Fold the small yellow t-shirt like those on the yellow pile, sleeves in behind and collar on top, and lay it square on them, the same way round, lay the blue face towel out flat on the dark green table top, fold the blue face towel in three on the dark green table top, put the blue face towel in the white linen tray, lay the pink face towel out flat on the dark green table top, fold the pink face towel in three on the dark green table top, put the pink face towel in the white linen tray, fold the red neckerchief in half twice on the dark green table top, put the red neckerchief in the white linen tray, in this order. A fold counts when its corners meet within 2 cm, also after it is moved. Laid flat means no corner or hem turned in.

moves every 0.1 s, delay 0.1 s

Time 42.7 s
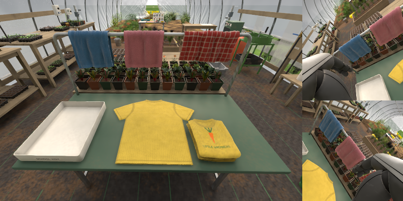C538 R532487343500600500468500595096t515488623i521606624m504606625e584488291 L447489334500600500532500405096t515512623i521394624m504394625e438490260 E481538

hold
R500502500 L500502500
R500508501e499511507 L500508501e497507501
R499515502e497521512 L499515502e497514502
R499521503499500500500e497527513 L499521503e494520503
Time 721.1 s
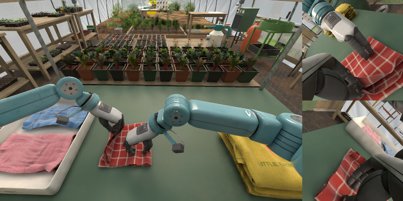C540 R492609307496600500400496500023t516528624i521566625m504567625e587566291 L468605324500600500400500500000t515458625i523449626m506453625e393557278 E500540

L496497501500500496500
L494496501500500493500
L492495501500500491500
L490497501500500490500
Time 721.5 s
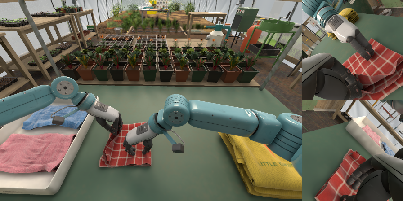C540 R492609307496600500400496500023t516528624i521566625m504567625e587566291 L467603324507600500400507500000t515458625i523449626m506453625e392558276 E500540

L489499501500500490500
L489500501500500490500
L490500501500500490500
L491502501500500490500
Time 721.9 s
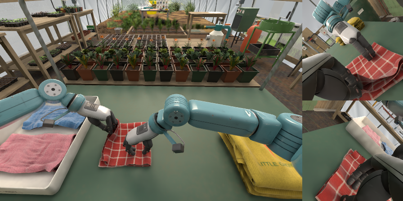C540 R492609307496600500400496500023t516528624i521566625m504567625e587566291 L463603325522597500403522500000t515459625i523449626m506453625e388561271 E500540

L491504501500500492500
L493503500500500494500
L496502500500500495500
L499502500
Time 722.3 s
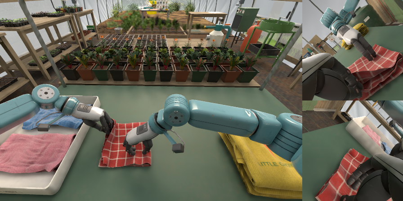C540 R492609307496600500400496500023t516528624i521566625m504567625e587566291 L460603325533594500406533500000t515459625i523449626m506453625e386564268 E500540

Lm499511494
hold
hold
hold
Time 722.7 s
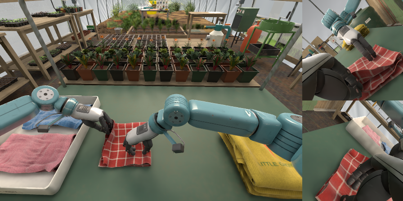C540 R492609307496600500400496500023t516528624i521566625m504567625e587566291 L460604325534594500406534500000t514459625i523449626m505454625e386564267 E500540

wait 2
L499501500500500502500t504471485i496520490m500508495
L498501501500500505500t503487493i498504497m500497498
L497501501500500507500t501507499i499491499m500485501e500491504
L497501500500500508500t501515501i499485501m501481502
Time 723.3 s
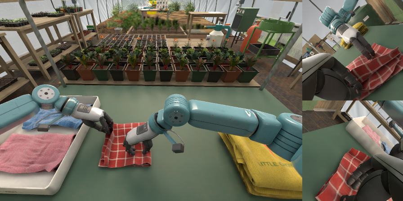C540 R492609307496600500400496500023t516528624i521566625m504567625e587566291 L459604325530595500405530500000t514458624i522447626m503451624e386564268 E500540

L497501500500500509500t501518501i499485499m501484500
L496501501500500510500t500511501i499491500m501491500
L494500503500500510500t500503500i500498500m500497500
L493500504500500509500i500501500
